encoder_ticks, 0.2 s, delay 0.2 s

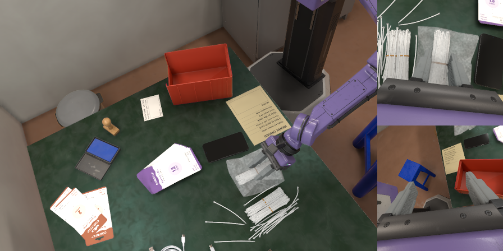R joints 127 53 78 115 127 62 -35, 416 -22 380, 2 77 -64, 95 -21 -22, 94. L joints 105 68 48 81 107 22 -21, 647 457 67, 69 -17 -71, -24 -97 0, 34. Torso joints 678. Camera 937 733 1068, -19 -47 -86, -80 59 -14
3496,2652,2935,3357,3494,2754,1655,94,3241,2821,2598,2968,3265,2298,1814,34,678

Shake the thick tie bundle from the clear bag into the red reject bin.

3496,2652,2935,3358,3494,2754,1655,94,3287,2833,2582,2990,3224,2326,1844,32,678
